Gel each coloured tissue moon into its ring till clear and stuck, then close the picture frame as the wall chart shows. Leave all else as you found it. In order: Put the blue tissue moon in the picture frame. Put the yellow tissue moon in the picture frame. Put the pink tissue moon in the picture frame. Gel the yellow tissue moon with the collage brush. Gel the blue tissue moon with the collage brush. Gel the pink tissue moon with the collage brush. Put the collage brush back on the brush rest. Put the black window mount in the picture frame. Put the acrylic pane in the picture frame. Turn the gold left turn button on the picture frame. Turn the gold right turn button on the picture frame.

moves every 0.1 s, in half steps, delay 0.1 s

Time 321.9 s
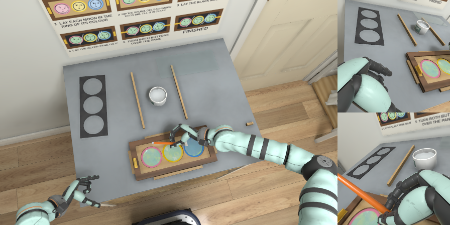C568 R512722308424551459462517591002t511519606i517533595m505534592e616673273 L451713264584554495519461410061t513511603i513411604m505463563e391669177

hold
hold
hold
R522498487
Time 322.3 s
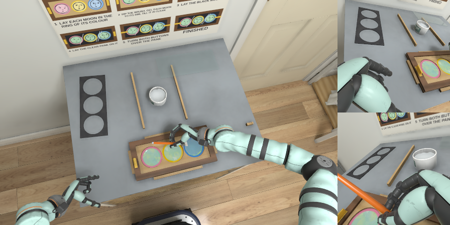C568 R512722308424551459462517591002t511519606i517533595m505534592e616673273 L451713264584554495519461410061t513511603i513411604m505463563e391669177

R542502477
R539508480
R530512489
R527510496
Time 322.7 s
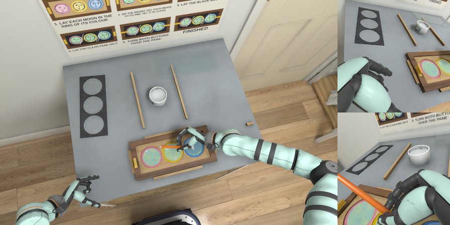C568 R520725305424551459463517591002t511519606i517533595m505534592e622673268 L451713264584554495519461410061t513511603i513411604m505463563e392669177

R525504496
R525500496
R524498495
R513500494
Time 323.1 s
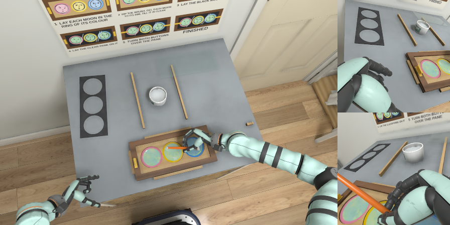C568 R525726304424551459462517591002t511519606i517533595m505534592e625675264 L451713264584554495519461410061t513511603i513411604m505463563e391669177

R499502494
R486502494
R474498493
R470496493
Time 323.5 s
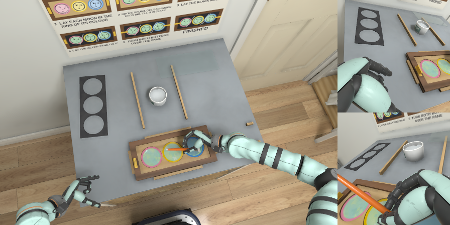C568 R523726303424551459462517591002t511519606i517533595m505534592e624675265 L451713264584554495519461410061t513511603i513411604m505463563e392669177

R471496490e479486526
R471496490e478494520
R471496492e481510507
R478496491
